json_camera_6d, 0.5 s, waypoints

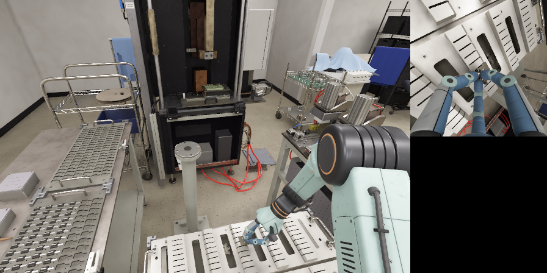R 163 371 719, -54 77 35, -59 -64 50, 7, tips 0 -10 147, 12 6 148, -10 5 147. Base. Camera 1550, 0 -84 -54
{"arm": {"position": [0.163, 0.371, 0.719], "rotation": [-0.602, -0.063, -0.796, -0.589, -0.638, 0.495], "gripper": 0.007, "thumb": [0.000, -0.010, 0.147], "index": [0.012, 0.006, 0.148], "middle": [-0.010, 0.005, 0.147]}, "base": [0.000, 0.000, 0.000]}

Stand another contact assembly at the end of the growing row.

{"arm": {"position": [0.224, 0.366, 0.674], "rotation": [-0.852, -0.251, -0.459, -0.343, -0.394, 0.852], "gripper": 0.000, "thumb": [0.000, -0.005, 0.145], "index": [0.003, 0.002, 0.144], "middle": [-0.003, 0.003, 0.144]}, "base": [-0.001, 0.000, 0.000]}
